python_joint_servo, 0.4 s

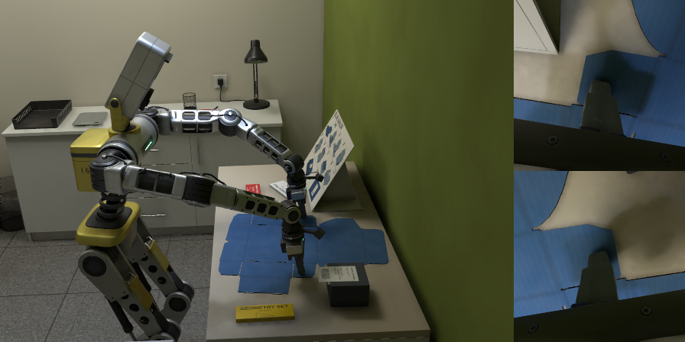R joints 89 16 -124 47 -71 56 -152, 622 -188 16, 18 0 -98, 1 -100 0, 0. L joints 89 15 -123 49 -74 56 -146, 617 169 16, 18 0 -98, 2 -100 0, 0. Torso joints 399. Base. Camera 683 -1720 1059, -11 90 -41, 99 11 -3
right.servo_j([1.547, 0.274, -2.159, 0.814, -1.247, 0.976, -2.648])
right.gripper.move(0.000)
left.servo_j([1.549, 0.261, -2.139, 0.855, -1.294, 0.980, -2.557])
left.gripper.move(0.000)
torso.move(0.399)
base.move(0.000, 0.000, 0.000)

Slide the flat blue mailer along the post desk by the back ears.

right.servo_j([1.585, 0.366, -2.160, 1.079, -1.383, 0.935, -2.453])
left.servo_j([1.609, 0.368, -2.199, 1.117, -1.370, 0.912, -2.403])
torso.move(0.400)
